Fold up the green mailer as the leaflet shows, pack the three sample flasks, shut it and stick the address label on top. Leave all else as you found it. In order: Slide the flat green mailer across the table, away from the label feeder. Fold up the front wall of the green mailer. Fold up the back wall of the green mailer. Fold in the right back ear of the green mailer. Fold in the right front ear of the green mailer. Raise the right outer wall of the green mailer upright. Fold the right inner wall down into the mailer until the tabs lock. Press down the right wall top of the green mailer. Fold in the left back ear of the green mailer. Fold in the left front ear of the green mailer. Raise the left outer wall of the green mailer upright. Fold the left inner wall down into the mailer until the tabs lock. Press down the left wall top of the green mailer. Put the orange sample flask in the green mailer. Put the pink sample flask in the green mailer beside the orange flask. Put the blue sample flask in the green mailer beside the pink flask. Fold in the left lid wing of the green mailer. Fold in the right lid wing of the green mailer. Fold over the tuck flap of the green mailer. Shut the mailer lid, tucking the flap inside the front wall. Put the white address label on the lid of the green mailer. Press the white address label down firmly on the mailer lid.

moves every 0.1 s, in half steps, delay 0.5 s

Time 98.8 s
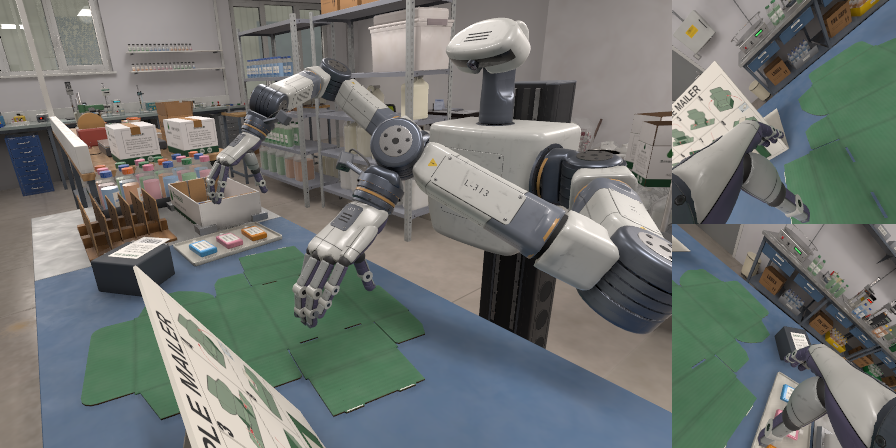C520 R441563483500600500419500442096t515488623i521606624m504606625r487607622l472604602e496505572 L496574378500600500581500558096t515512623i521394624m504394625r487393622l472396602e584560357

hold
R500496500 L500498500
R500490500e500490500 L500490500e500490500
R500478500e500478500 L500478500e500478500
R500466500e500464500 L500466500e500464500
R500456500e500456500 L500456500e500456500
R500446500e500452500 L500448500e498450500
R500442500e502450500 L500442500e498448500
R500446500e502452500 L500446500e498450500
R500454500e500454500 L500452500e500454500
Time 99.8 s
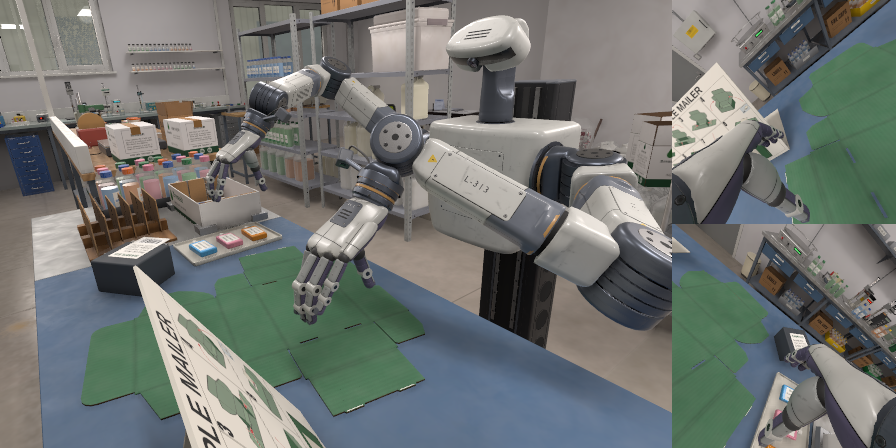C520 R441561483500600500419500442096t515488623i521606624m504606625r487607622l472604602e496503572 L496572378500600500581500558096t515512623i521394624m504394625r487393622l472396602e584558357

R500456500e500454500 L500454500e500454500
R500454500e500454500 L500454500e500454500
R500456500e500456500 L500456500e500456500
R500456500e500456500 L500458500e500458500
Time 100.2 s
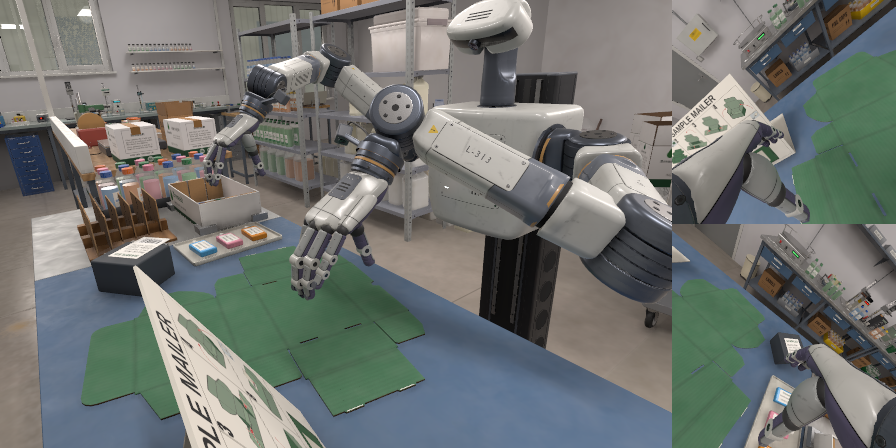C520 R441551483500600500419500442096t515488623i521606624m504606625r487607622l472604602e496494572 L496562378500600500581500558096t515512623i521394624m504394625r487393622l472396602e583548357

R500456500e500456500 L500456500e500456500
R500456500e500456500 L500456500e500456500
R500458500e500456500 L500456500e502456500
R500456500e500456500 L500456500e500456500
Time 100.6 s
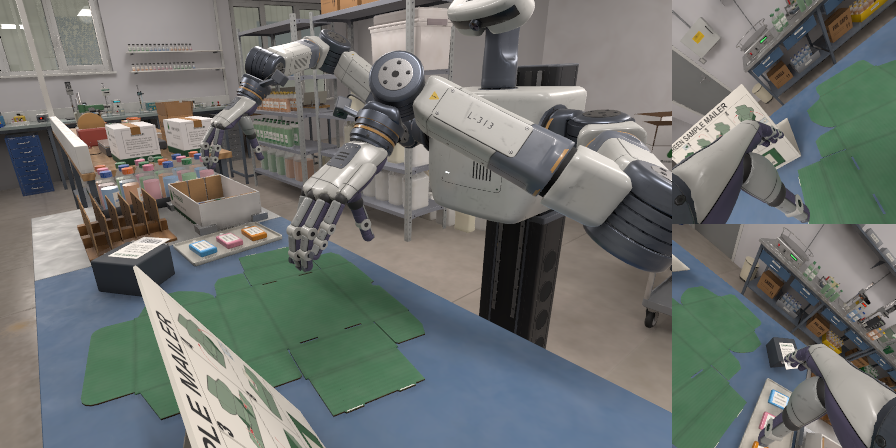C520 R441542483500600500419500442096t515488623i521606624m504606625r487607622l472604602e496485572 L496552379500600500581500558096t515512623i521394624m504394625r487393622l472396602e583539357

R500458500e500456500 L500458500e502456500
R500456500e500456500 L500458500e500456500
R500458500e500456500 L500458500e500458500
R500456500e500456500 L500454500e500456500
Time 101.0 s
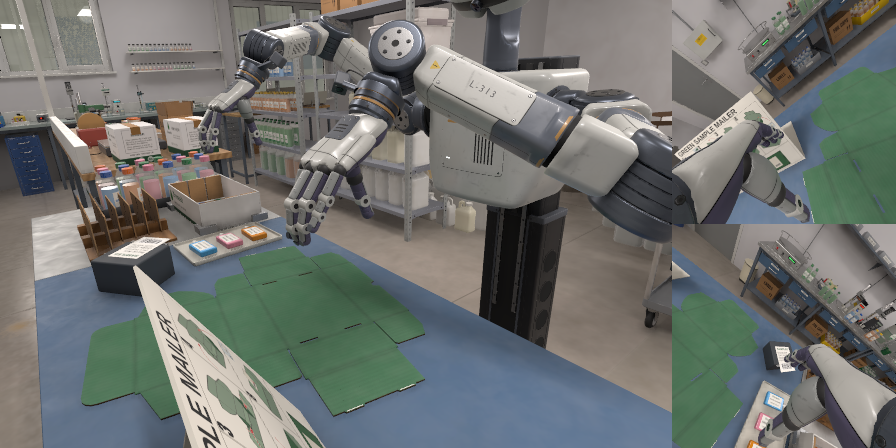C520 R441533483500600500419500442096t515488623i521606624m504606625r487607622l472604602e496476572 L496544379500600500581500558096t515512623i521394624m504394625r487393622l472396602e583531357

R500456500e500456500 L500454500e500456500
R500456500e500456500 L500456500e500456500
R500456500e500456500 L500458500e500458500
R500458500e498456500 L500460500e502458500
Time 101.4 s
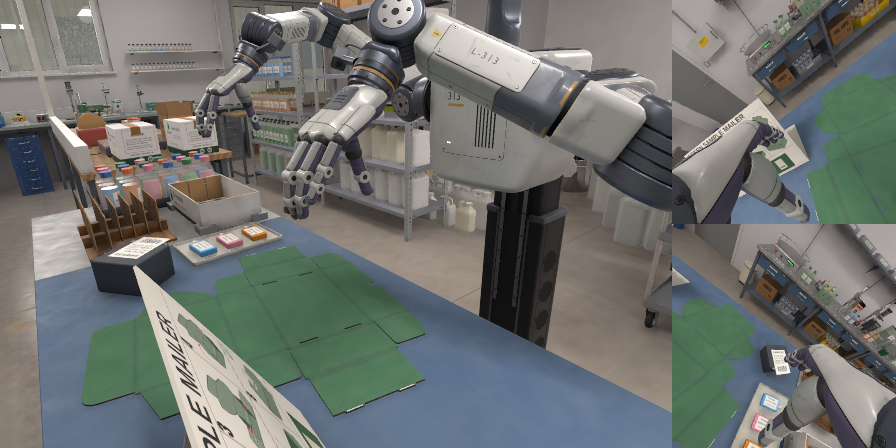C520 R441525483500600500419500442096t515488623i521606624m504606625r487607622l472604602e496468572 L496535379500600500581500558096t515512623i521394624m504394625r487393622l472396602e583522357

R500466500e498456500 L500466500e504458499
R500476500e498466500 L500474500e504468499
R500488500e498482500
L500496500
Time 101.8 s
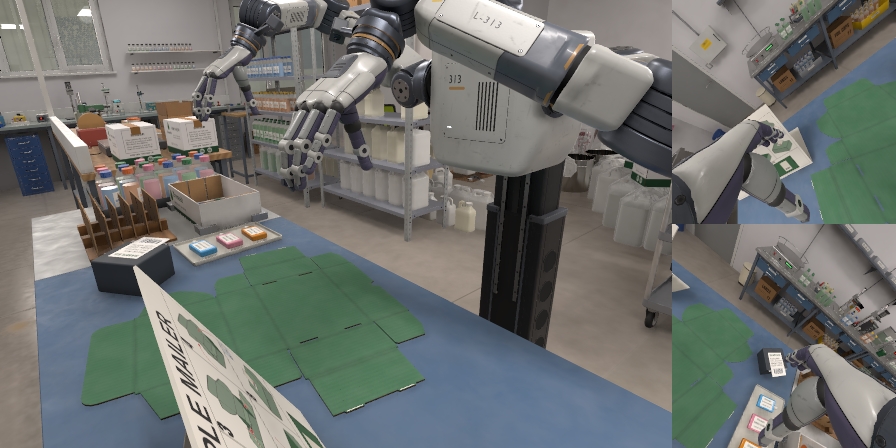C520 R441516483500600500419500442096t515488623i521606624m504606625r487607622l472604602e496459572 L496527379500600500581500558096t515512623i521394624m504394625r487393622l472396602e583513357

hold
hold
hold
hold
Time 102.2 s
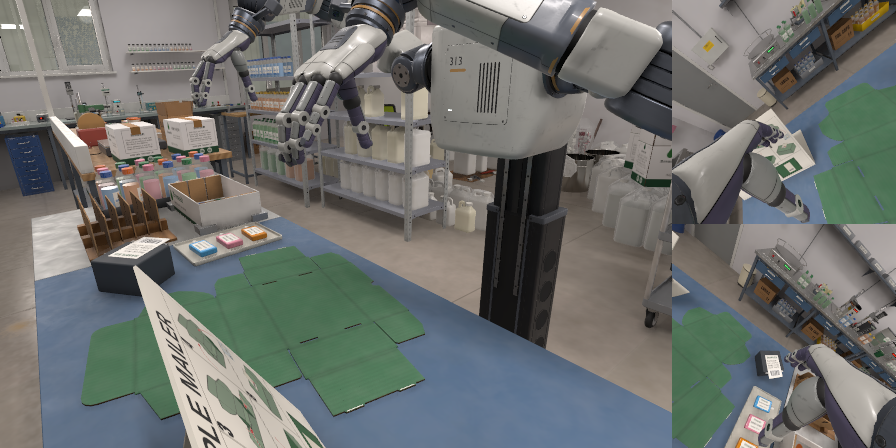C520 R441509483500600500419500442096t515488623i521606624m504606625r487607622l472604602e496451572 L496520379500600500581500558096t515512623i521394624m504394625r487393622l472396602e584506357

B500506504
B500518512
B500534521
B500548529
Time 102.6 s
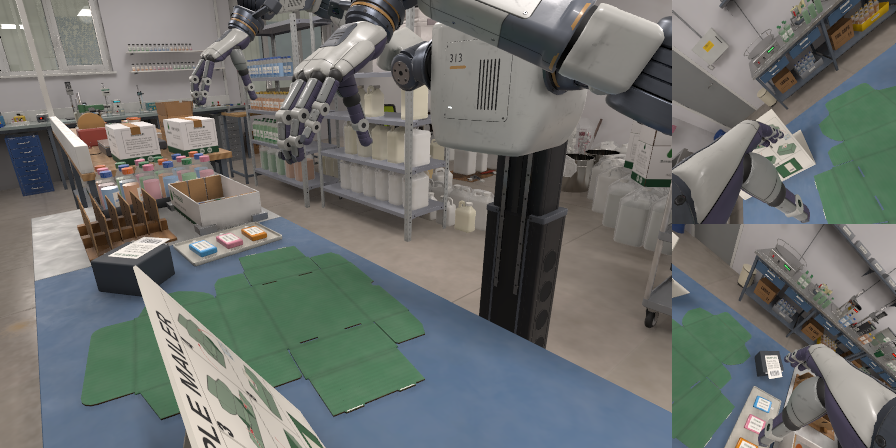C520 R441509483500600500419500442096t515488623i521606624m504606625r487607622l472604602e496450572 L496519378500600500581500558096t515512623i521394624m504394625r487393622l472396602e584505357

B502556535
B503556536
B504550532
B504539525
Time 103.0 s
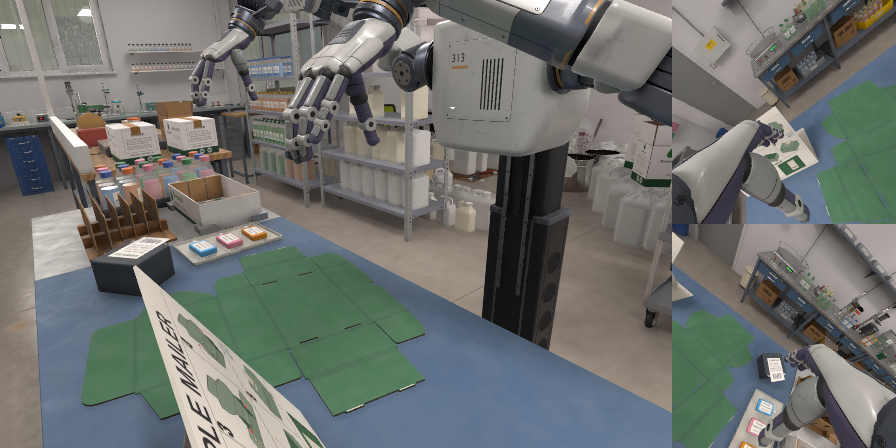C520 R442509478501600499420500440096t515488623i521606624m504606625r487607622l472604602e496450568 L500519375500600499580500560096t515512623i521394624m504394625r487393622l472396602e587505354

B503524515
hold
hold
hold
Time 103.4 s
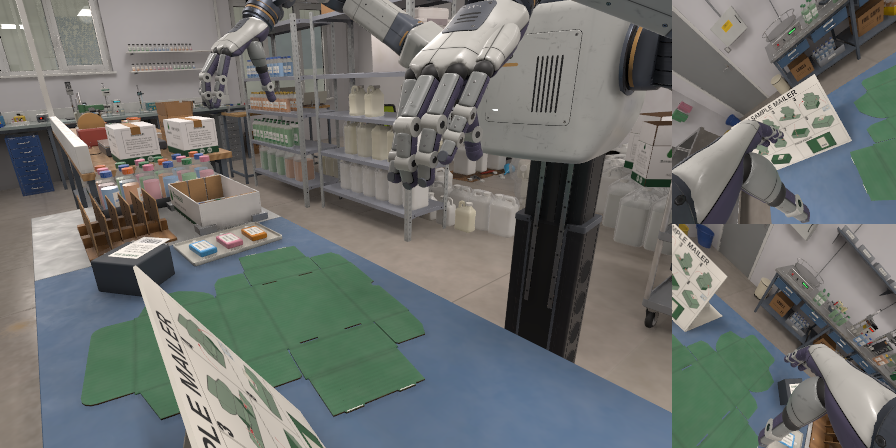C520 R459508441500600501426500433096t515488623i521606624m504606625r487607622l472604602e502450541 L527520344499600501574500568096t515512623i521394624m504394625r487393622l472396602e612505337

hold
hold
hold
hold
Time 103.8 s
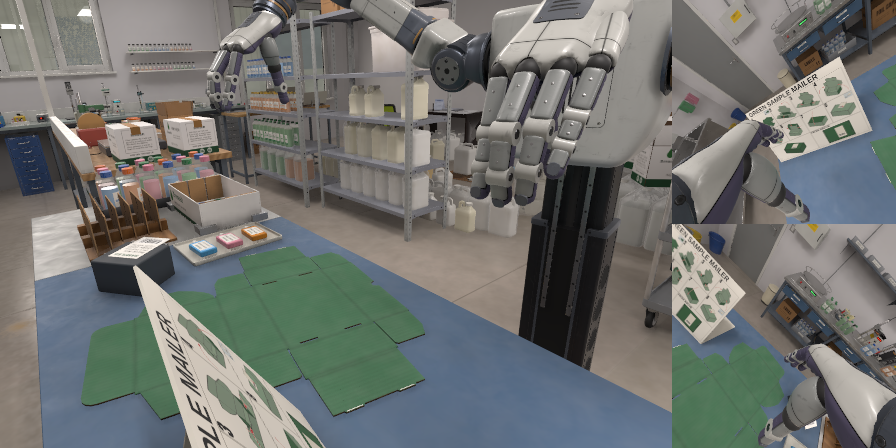C520 R466508428500600501429500430096t515488623i521606624m504606625r487607622l472604602e505450526 L537520334499600501571500570096t515512623i521394624m504394625r487393622l472396602e626505327

hold
hold
hold
R497502503
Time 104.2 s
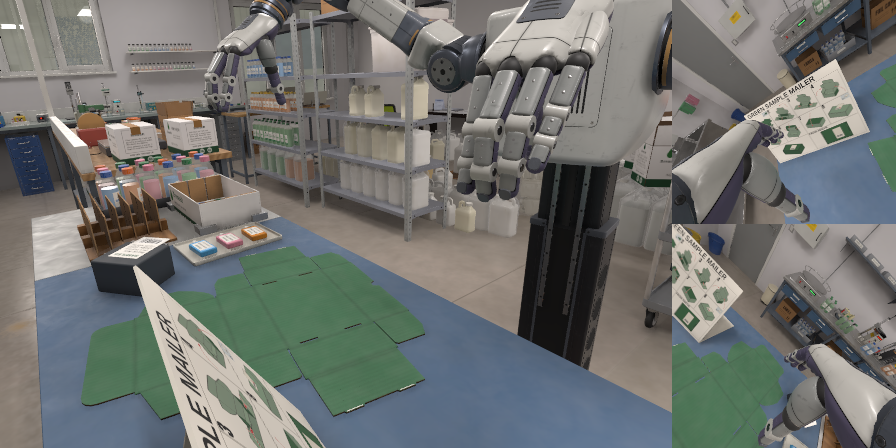C520 R464509430500600500429500430096t515488623i521606624m504606625r487607622l472604602e505450527 L535519336500600500571500570096t515512623i521394624m504394625r487393622l472396602e625505328

R492506508
R482514519500502500500e490528519
R472522531e486544528
R463532542498504500500e484558537
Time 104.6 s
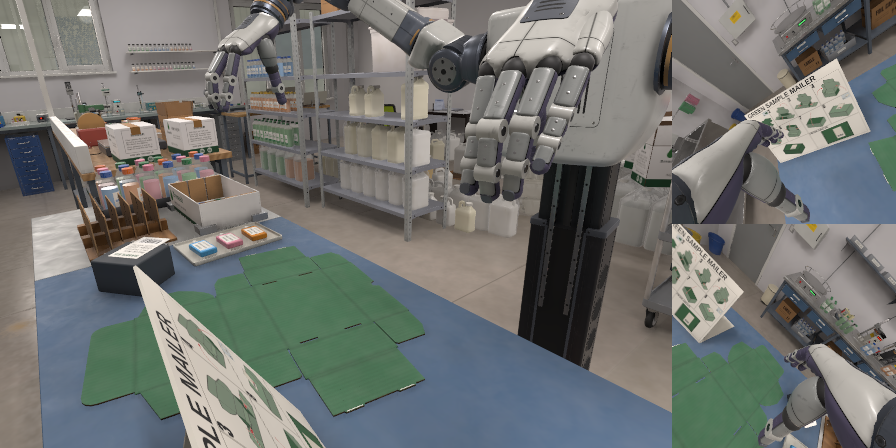C520 R464509430500600500429500430096t515488623i521606624m504606625r487607622l472604602e505450527 L536519336500600500571500570096t515512623i521394624m504394625r487393622l472396602e626505328

R457540551e485568543
R456550556500504502500e487580548
R455560562500506502500e489594548
R456574566502508500500e493604549
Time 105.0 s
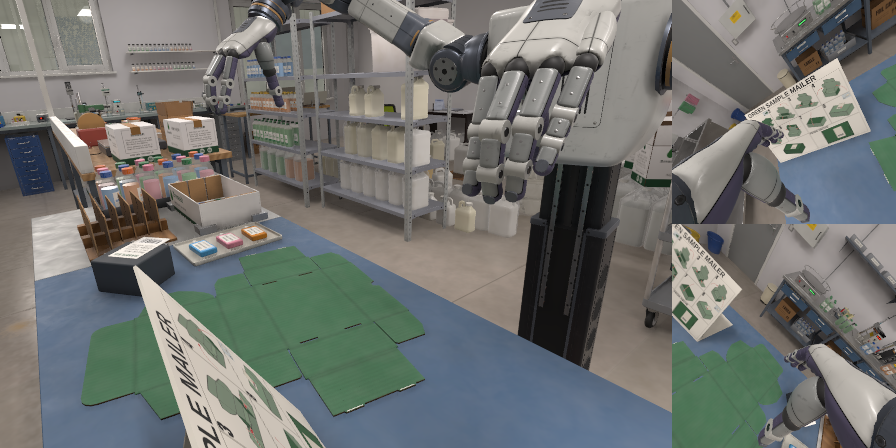C520 R463510432500600500428500430096t515488623i521606624m504606625r487607622l472604602e504453528 L536519335500600500571500570096t515512623i521394624m504394625r487393622l472396602e626505328

R459584569501508498500e499614546
R465594568503508497500e503620540
R473600566503508497500
R480606564505510497500
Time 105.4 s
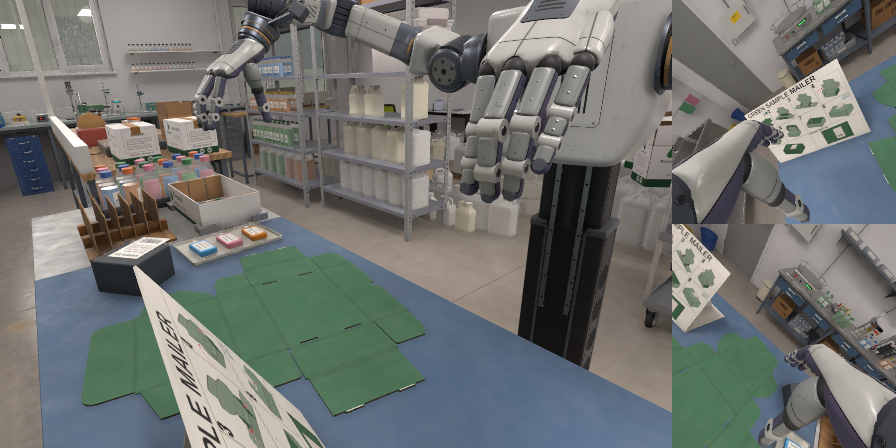C520 R454519442499600499427499432096t515488623i521606624m504606625r487607622l472604602e501465536 L536519336500600500571500570096t515512623i521394624m504394625r487393622l472396602e626505328

R490608560505508497500
R498608554505508495500e533620519
R507606548504508493500e535614508
R512600540506508492500e535602502
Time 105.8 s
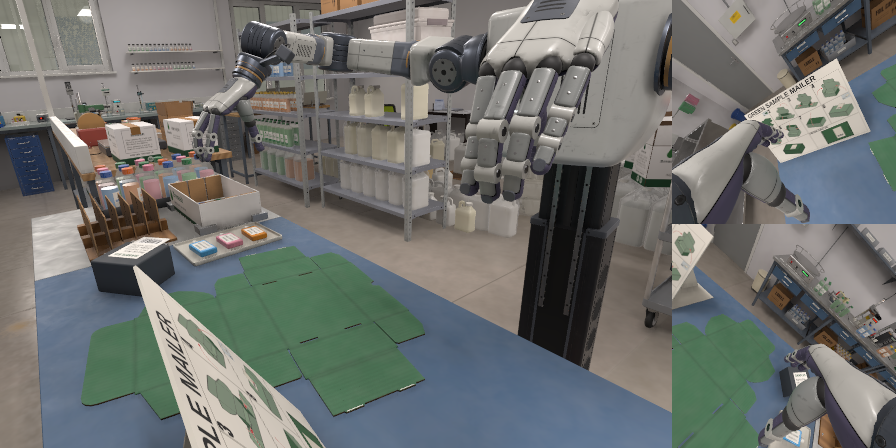C520 R447535455501600500423501436096t515488623i521606624m504606625r487607622l472604602e501488545 L536519336500600500571500570096t515512623i521394624m504394625r487393622l472396602e626505328

R516590533506506492500e534586498
R518578524505504495500e534576496
R519566518505504495500e532562495
R517552512503504495500e525548494
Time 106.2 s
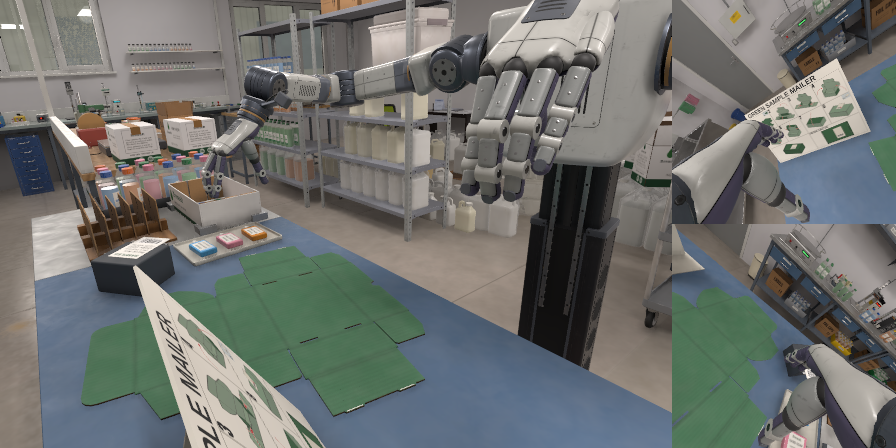C520 R445557467504600503419505441096t515488623i521606624m504606625r487607622l472604602e506511550 L536519335500600500571500570096t515512623i521394624m504394625r487393622l472396602e626505328

R513534509503502497500e518532496
R510522506
hold
hold
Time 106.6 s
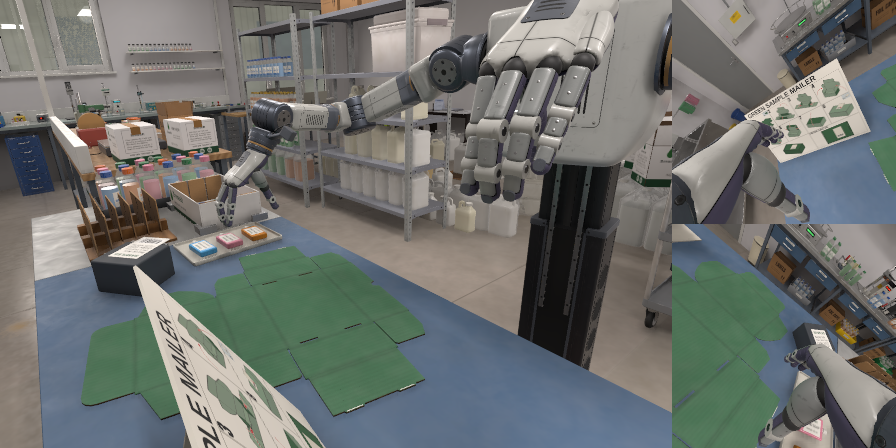C520 R448574473509599506418511444096t515488623i521606624m504606625r487607622l472604602e513529550 L536519335500600500571500570096t515512623i521394624m504394625r487393622l472396602e626505328

hold
R495504497t500508501i500493501m500492500r500492500l500494503 L481528515501506498500t500492501i500507501m500508500r500508500l500506503
R493508496500500498500t500512501i500488501m500488500r500488500l500491505 L460558532501512498500t500489501i500512501m500512500r500512500l500509505
R491512496t500513501i500486501m500488500r500488500 L443582546503518495500t500487501i500514501m500512500r500512500
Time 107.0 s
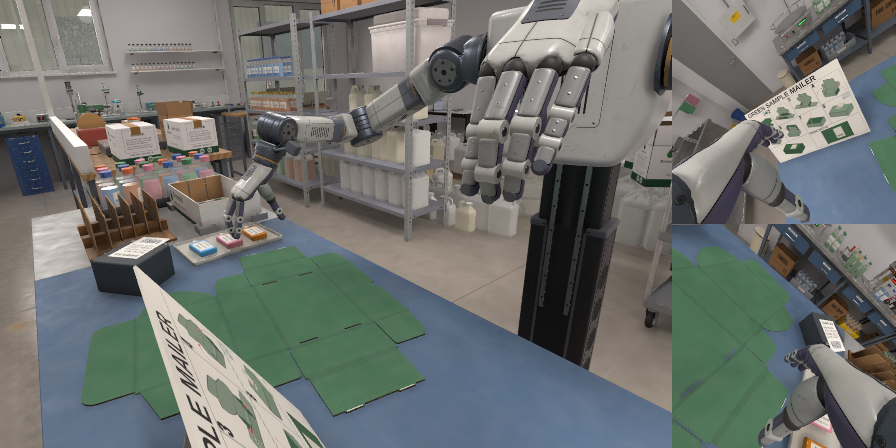C520 R451580475511599508417514446096t515488623i521606624m504606625r487607622l472604602e517537549 L536519335500600500571500570096t515512623i521394624m504394625r487393622l472396602e626505328

R489514496i500493500m500494500r500494500l500495502 L437586548503518495500i500507500m500506500r500506500l500505502
R491516496t500509501i500496500r500494500l501494502 L438588550503520495500t500491501i500503500r500506500l501505502
R491514496t500504500i500497500m500496500l500498501 L440588549503520495500t500496500i500503500m500504500l500502501
R491514496t500507500i500497500m500497500r500496500l500497501 L440588551503520495500t500492500i500504500m500503500r500504500l500503501e455534525
R488514495t501518499i500491500m500494500 L440588549503518497500t501481499i500510500m500506500
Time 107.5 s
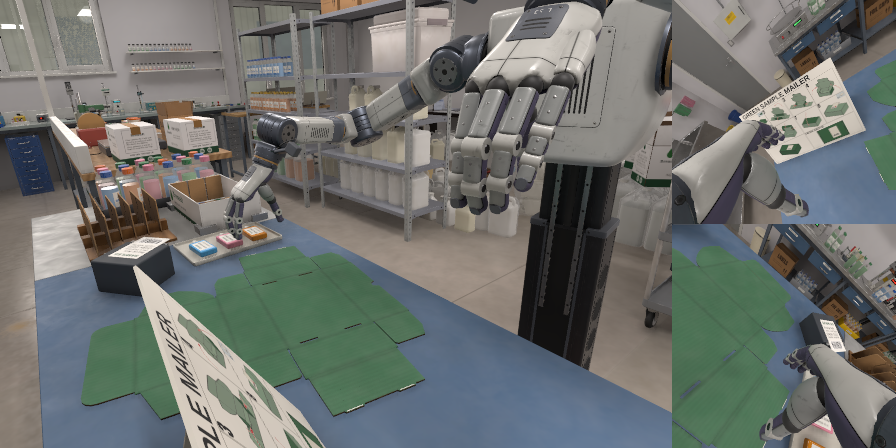C520 R451581475511599508417514446088t515495624i521598626m504599625r488599622l472599605e516537549 L533524338501600501574499568088t515505624i521402626m504401625r488401622l472401605e623507328

R490516494t500503500i500498500m500498500 L438588552503520497500t500497500i500502500m500502500
R491516496t500493500i500502500 L438588552503520495500t500507500i500497500l500501500
R493514496 L438588552501520496500i500495500
R491514496 L440588549501518498500
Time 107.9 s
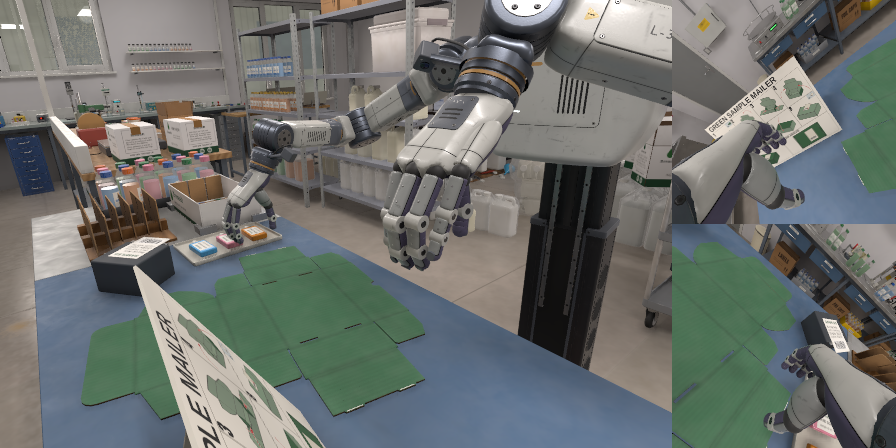C520 R449584474512599508417514446070t515506625i521589626m504592625r488590622l472592608e515538547 L521541348505600502582495557070t515494625i521410626m504408625r488410622l472407608e614516333

R491512496 L440588549501516498500l500499500
R493514496 L441590547503512497500e450528551
R493512496 L450588541500500502500
R493512498 L460586532499484504500l500501500
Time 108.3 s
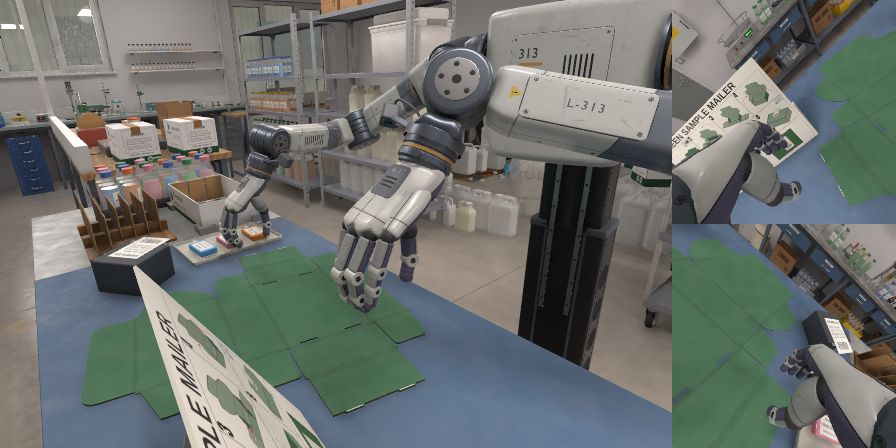C520 R447586473512599508417514446060t515512625i521586626m504588625r488589622l472590609e514539546 L509558358509600504588491546060t515488625i521414626m504412625r488411622l472410608e604522339

R493510498 L475574523496472509500
R493508498 L487558513496468509500
L495534505498476507500l500499500
hold
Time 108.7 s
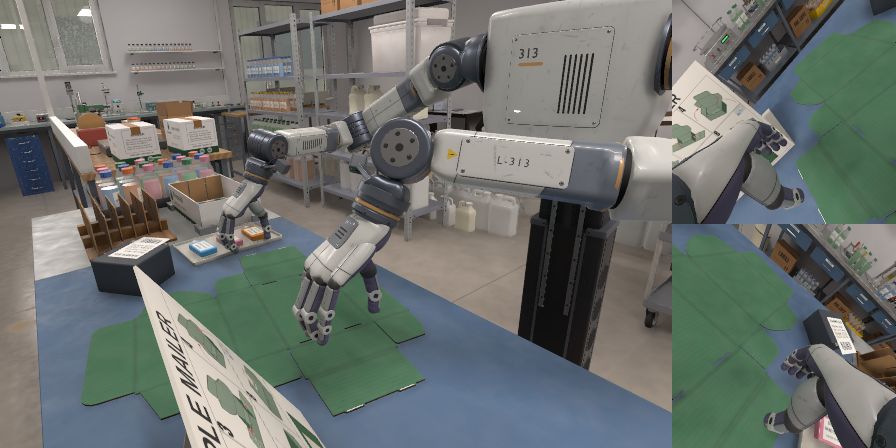C520 R445589472512599508417514446068t515506625i521588626m504588625r488589622l472590608e514540544 L497576368512599504593487535067t515494625i521412626m504412625r488411622l472409608e594529349

hold
hold
R500518502500502500500 L500516502
R501534504 L501532504
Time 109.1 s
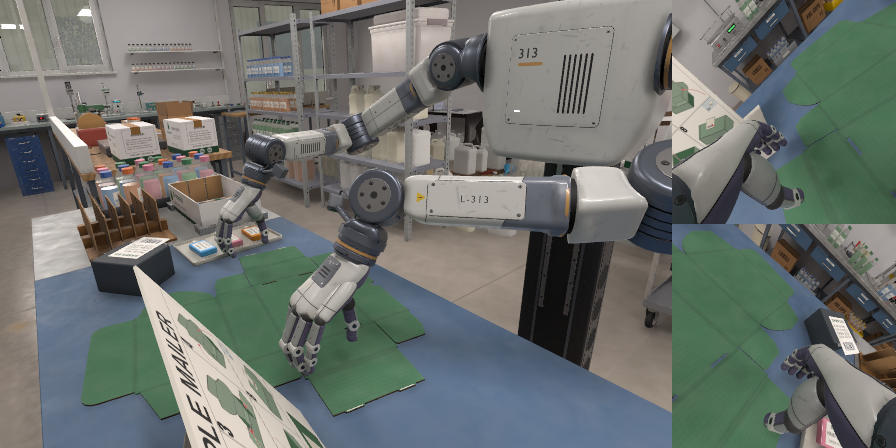C520 R443591472512599508417514446068t515505625i521588626m504588625r488589622l472590608e513541543 L491591373507600504587492549067t515494625i521412626m504412625r488411622l472410608e589536357

R501542504 L501542506
R501536504 L501536504
R503530503 L501528504
R507526504 L505524503
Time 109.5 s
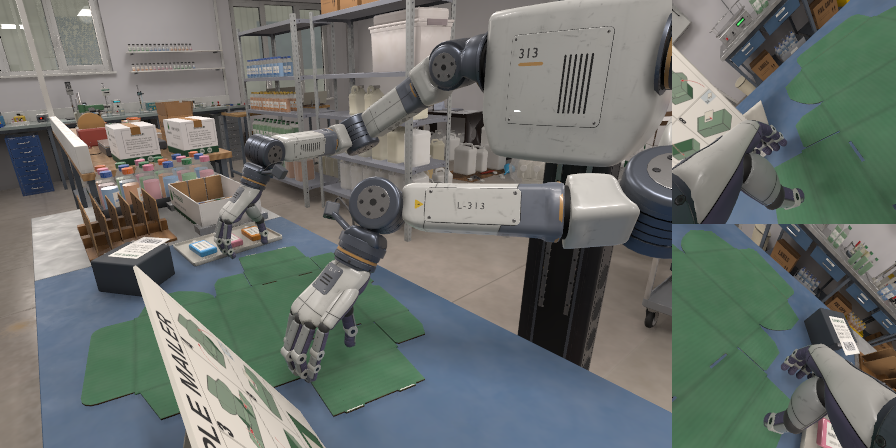C520 R443591472512599508417514446068t515505625i521588626m504588625r488589622l472590608e513541543 L491592373506600504585493553067t515494625i521412626m504412625r488411622l472409609e589537358

R514514507 L514514505
R523508511 L523506509e515504486
R531508511502498500500 L533506511500498500500m500501500e522506480
R533506509m500499500 L542506513500496498500
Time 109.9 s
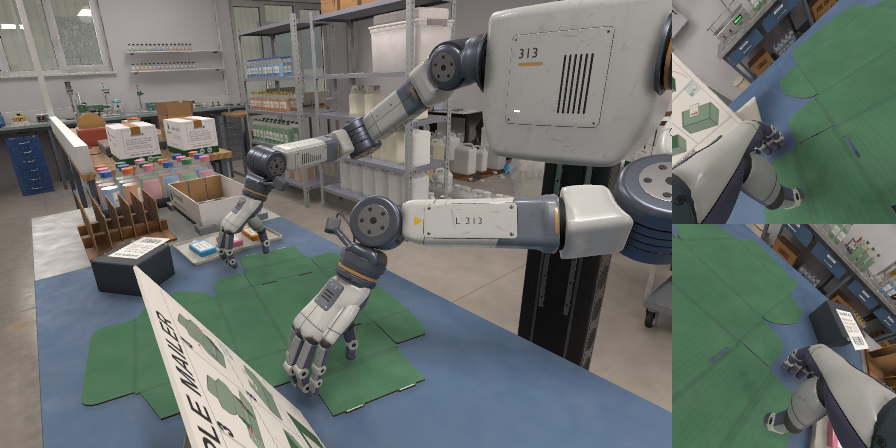C520 R443599472512599507417514446068t515505625i521588626m504588625r488589622l472590608e514544542 L491600374506600504585493553067t515494625i521412626m504412625r488411622l472409609e589540360

R539506507501496498500 L552506512501494498500
R545506506501494498500i500497500 L563506514501494498500i500502500
R547506505501492498500i501496500 L567506515501494498500m500502501
R548506503501492498500 L569506514501494498500
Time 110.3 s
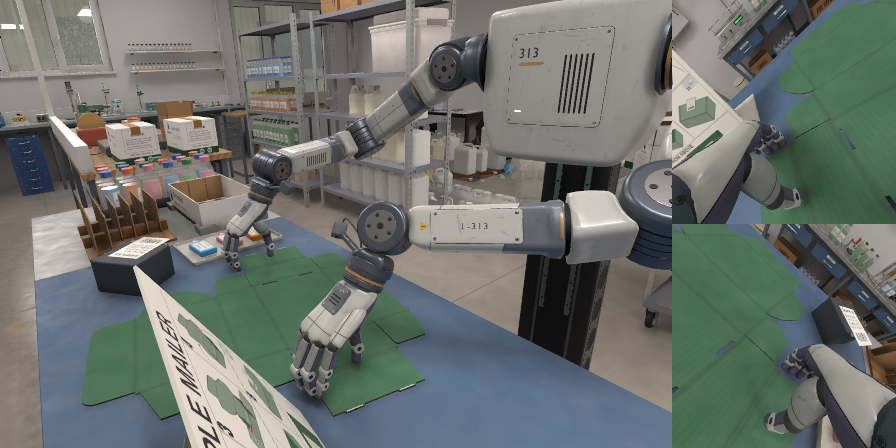C520 R446601474511599507417513446069t515505625i521590625m504589625r488589622l472590608e517545543 L494601375505600504585494553068t515494625i521411626m504411625r488411622l472409609e591542360

R546506503501492498500i501496500 L567506515501492498500
R546506503501494496500i500497500 L569506514501492496500e542510480
R546506503501494496500 L569506514501492496500i500500499m499503500e541508482
R546506503501494498500 L567506515501494496500i500499500e539508484
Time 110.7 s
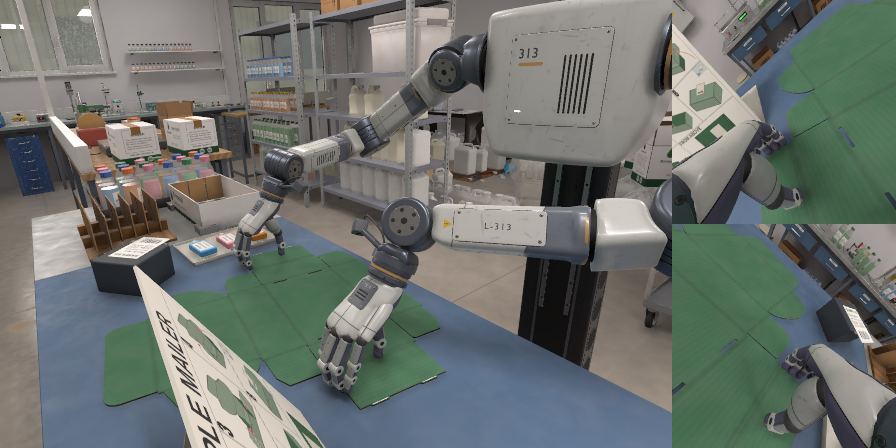C520 R453601475510599507418512444069t515505625i521590625m504588625r488589622l472590608e521544547 L504601377504600504583494556068t515494625i521411625m504411625r488411622l472409609e597544356

R538506503501494498500m500500501 L557506513501494498500i500499500e535510490
R530506503 L541506509
Ri500499501 L522506505
Ri500501501
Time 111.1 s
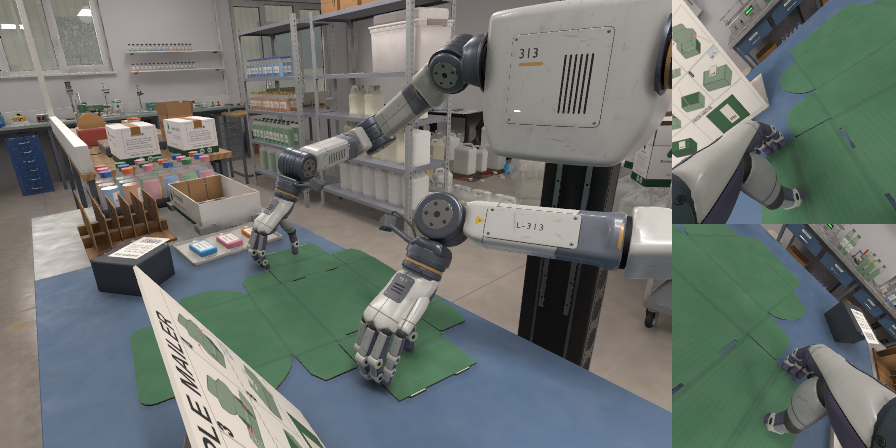C520 R462601475510599508421513440067t515505625i521587625m504588625r488589622l472590608e525543551 L516601380504600504580494560068t515494625i521412625m504411625r488411622l472409609e606547352

Ri500502500
hold
hold
R501480498i500502500 L503472503
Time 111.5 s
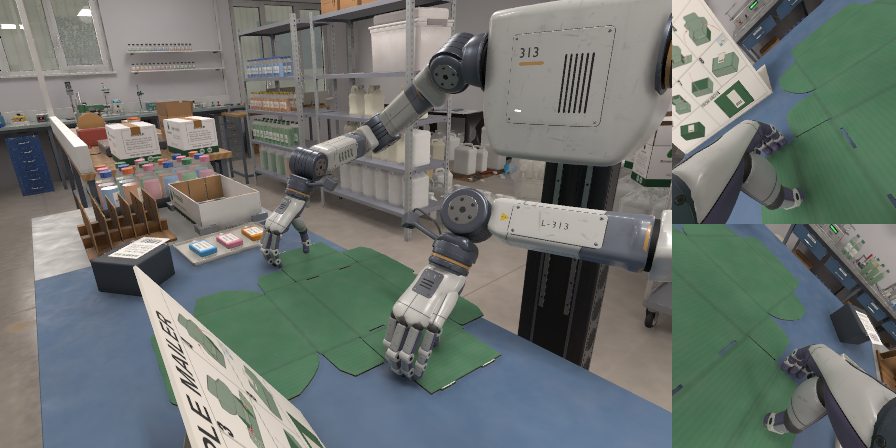C520 R468601475510599508423512438067t515505625i521586625m504589625r488589622l472590608e529542554 L526601382504600504578495562067t515494625i521411625m504412625r488411622l472409609e613548349

R502456493501498498500t500504500i500496500m501495501r500495500l500493501 L504442509499504502500t500497499i500505500m500501500r500505500l500506501
R512444472493492498500t500508500m500495500 L516440533495510514500m500499500l500507501
R530454454485488497500t500503500m500495500r500495500 L535466560491516523500t500496500i500505500r500505500l500506500e523506492
R542472436479486499500t500503499i500495500m500496499r500496500 L549488577490520529500t500499500i500501500m501500500r500504500e533518500
R549486429475484500500t500499500i500499500m500499500 L550496579489522531500t500492500i500504500m501504500e534524504
R550496426475482498500t500508499i500496499m500498499 L546502580489524529500t499496500i500503500m500505500
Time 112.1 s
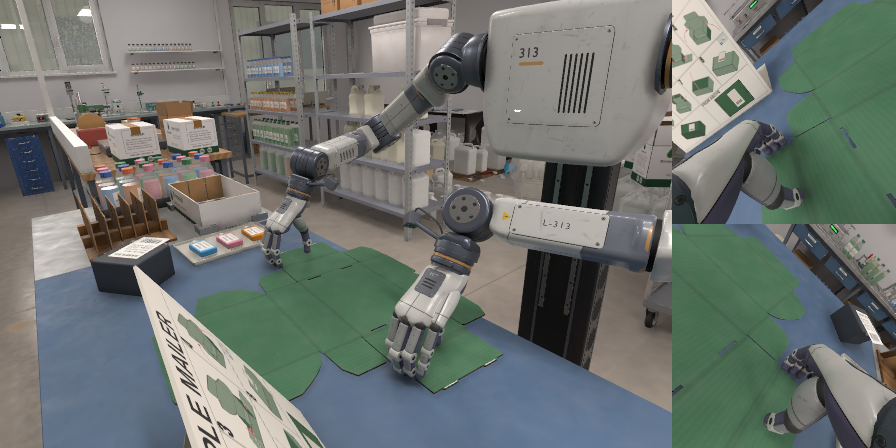C520 R469600476510599508423513438068t515505625i521588625m504589626r488589622l472590608e530542554 L527600383505600504578494562067t515494625i521411625m503413625r488411622l472409609e613548349

R552498426474482496500t500502500i500498500m500499500 L542506580489524529500m500505500
R550496426475484498500t500508500i500495500m500497500 L538506583489522529500t500497500i500502500m500501500
R550496426475484498500t500499500i500500501m500499500 L536508582491522531500t501487499i500507500m500503500e518532524
R551498428475484498500i500501500 L530508583491522531500t500501500i501500500m500502500e510530526
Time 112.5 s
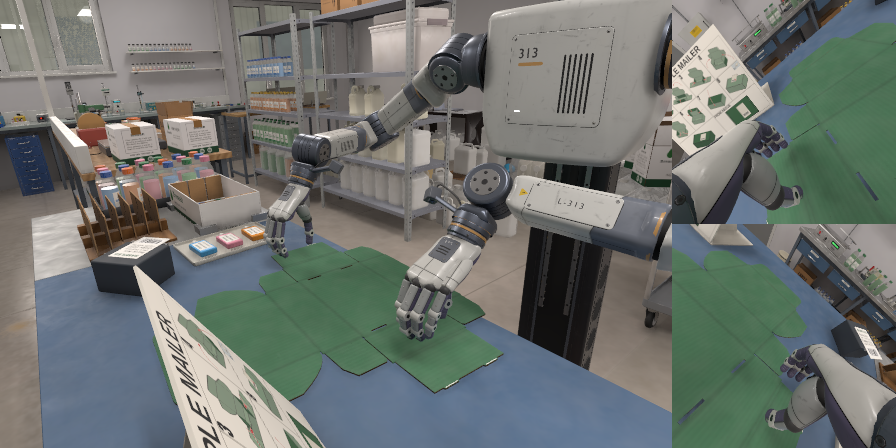C520 R473591468511599501427509432057t515510625i521583625m504582626r488582622l472583609e528541554 L531592392492600499584508554061t516490624i521417625m504412625r488417622l472417609e616548347

R546504434477484497500 L526510582489522531500i500498500e505530530
R538518446479488499500t500498500 L520514586489522529500e501534537
R528532461485492499500 L516516585489522529500e497532540
R515542478492496500500 L515516587489522531500e493530541
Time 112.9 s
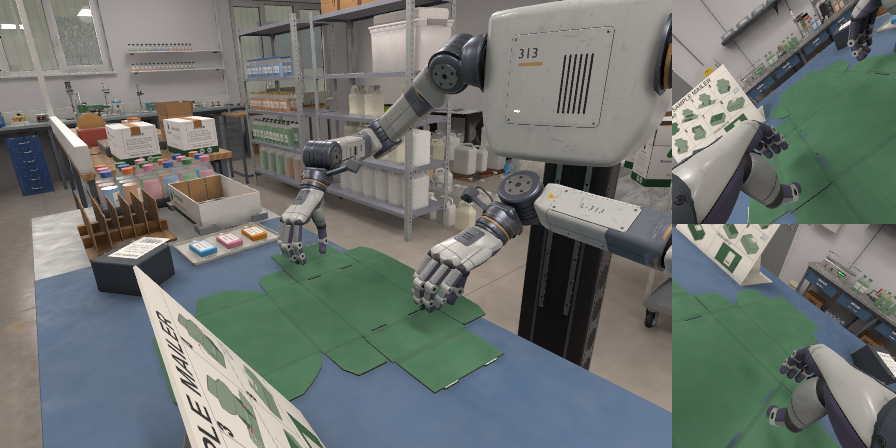C520 R483590452513598486436498423050t515515624i521579625m504580625r488581622l472583609e530547552 L539592407471596494587529540052t515486624i521420625m504417625r488419622l472417609e622555351

R506540490 L515518587489522531500e490528544
R500526500 L509526582490522529500
L504534575491520525500e501532547
L494546551494512516500e515532546
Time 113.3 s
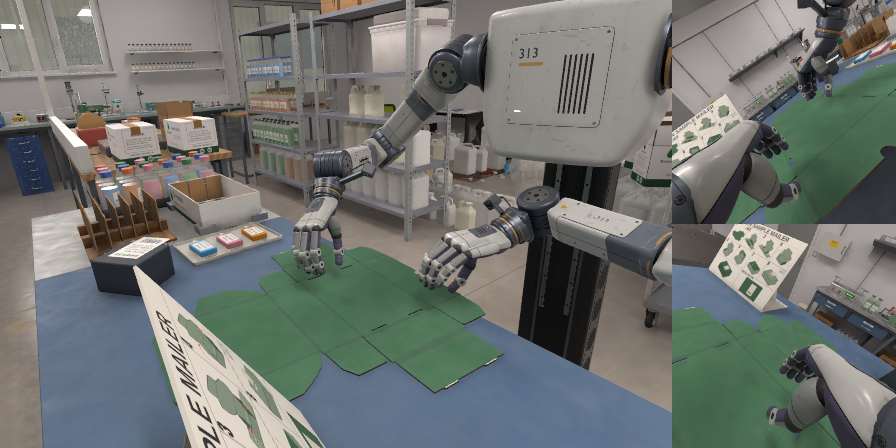C520 R492591439516595472444486419051t515514624i521580625m504580625r488581622l472583609e532553547 L544594424451587493584549524051t515486624i521420625m504419625r488419622l472417609e623561357

R500500500 L488550528498506507500e525528537
L488536509e520516522
hold
L500502498
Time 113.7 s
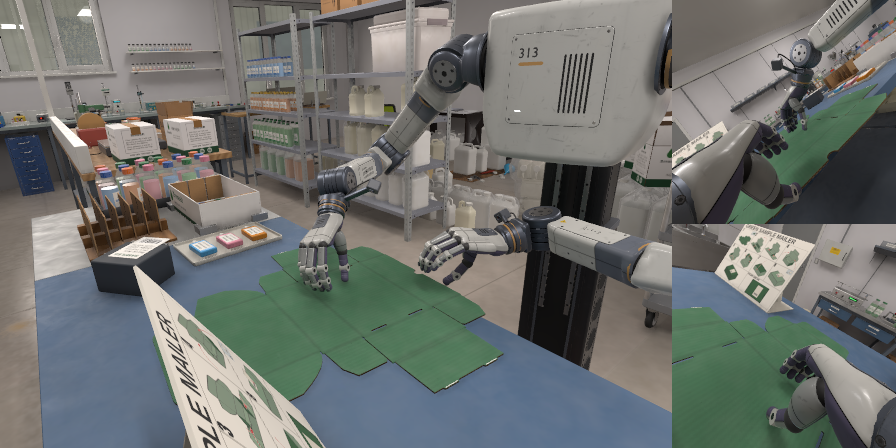C520 R494598436517594469445483418052t515513624i521580625m504580625r488581622l472583609e534556545 L546597440434575496574567508052t515486624i521420625m504419625r488419622l472417609e622567365

hold
hold
R502508500500498500500 L488504495
R502518500 L475506490
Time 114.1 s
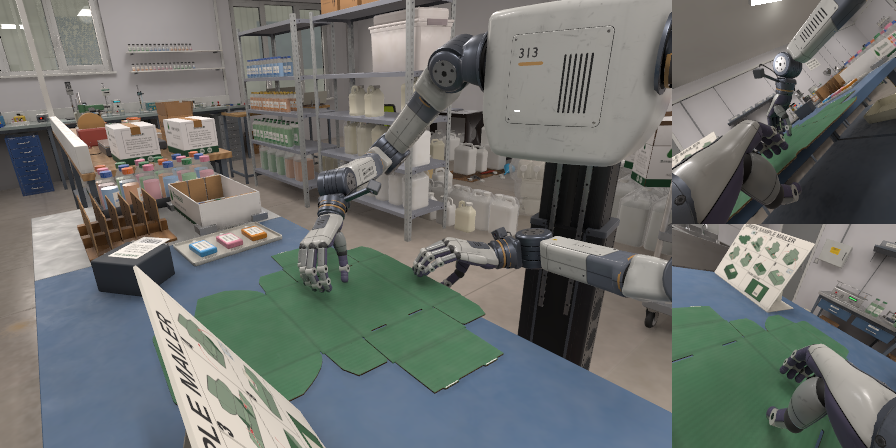C520 R494598436517594469445483418052t515513624i521580625m504580625r488581622l472583609e534556545 L544605448428569498569572502052t515486624i521420625m504419625r488419622l472417609e625572373

R502526500 L466504488
R500526500 L469498491500498500500
R502526500 L482478494500494500500
L493456498502492500500e492500500
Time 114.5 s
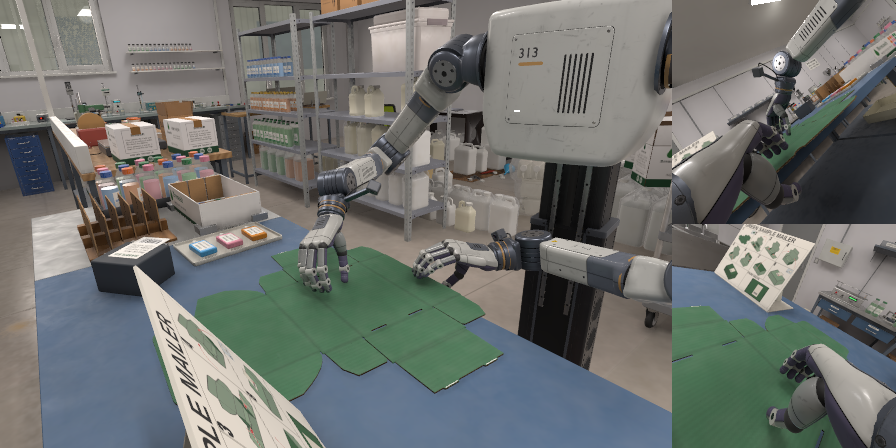C520 R494598436517594469445483418052t515513624i521580625m504580625r488581622l472583609e534556545 L544606448428570498569572502052t515486624i521420625m504419625r488419622l472417609e625572373

Rt498500501 L493442496503492497500e491498496
L486442491506492492500t500499500r500503500l500503500e488494495
Rt497500501 L475446483511490485500t500493500i500503500m500502500r500506500l500506500e489494496
L470450476516488482500t500484498i500507499m500503499e485492495
